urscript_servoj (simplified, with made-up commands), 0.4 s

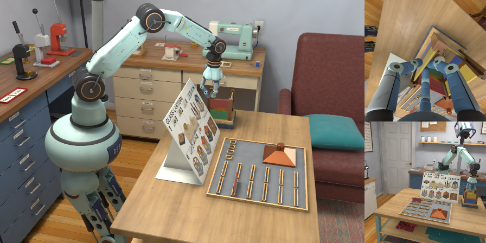R joints -37 38 80 -3 61 36, 448 345 1001, -6 -2 -100, 100 4 -6, 9, tips 0 -15 147, 8 7 146, -10 7 146. Torso joints 306. Base. Camera 732 -1347 1780, -22 85 -48, 97 24 0
servoj([-0.6444, 0.6576, 1.4033, -0.0450, 1.0594, 0.6264])
rq_move(238)
set_thumb([0.000, -0.015, 0.147])
set_index([0.008, 0.007, 0.146])
set_middle([-0.010, 0.007, 0.146])
set_torso([0.306])
set_base([0.000, 0.000, 0.0000])

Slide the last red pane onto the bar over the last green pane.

rq_move(229)
set_index([0.012, 0.008, 0.146])
set_middle([-0.013, 0.008, 0.147])
